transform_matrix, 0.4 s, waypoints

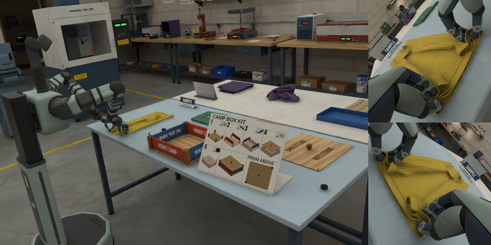R 480 -60 816, 3 13 -99, 94 35 7, 7, tips 13 28 105, 18 48 106, 4 48 106, -10 49 102. L 475 80 815, 3 -12 -99, -94 33 -7, 10, tips 13 -27 105, 18 -50 106, 4 -50 105, -11 -49 102. Base. Camera -592 -1926 1613, 62 71 -34, 72 -68 -10
right matrix: -0.353 0.935 0.032 0.480 0.929 0.347 0.127 -0.060 0.107 0.074 -0.991 0.816; gripper: 0.007; thumb: 0.013 0.028 0.105; index: 0.018 0.048 0.106; middle: 0.004 0.048 0.106; ring: -0.010 0.049 0.102
left matrix: -0.338 -0.941 0.032 0.475 -0.936 0.332 -0.120 0.080 0.103 -0.071 -0.992 0.815; gripper: 0.010; thumb: 0.013 -0.027 0.105; index: 0.018 -0.050 0.106; middle: 0.004 -0.050 0.105; ring: -0.011 -0.049 0.102
base: 0.000 0.000 0.000

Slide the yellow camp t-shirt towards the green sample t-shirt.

right matrix: -0.352 0.935 0.028 0.482 0.930 0.346 0.125 -0.059 0.108 0.070 -0.992 0.815; gripper: 0.000; thumb: 0.012 0.036 0.104; index: 0.018 0.039 0.104; middle: 0.003 0.038 0.105; ring: -0.010 0.040 0.102
left matrix: -0.339 -0.940 0.025 0.477 -0.935 0.334 -0.117 0.079 0.102 -0.063 -0.993 0.813; gripper: 0.000; thumb: 0.013 -0.034 0.104; index: 0.018 -0.040 0.104; middle: 0.004 -0.042 0.105; ring: -0.011 -0.040 0.102
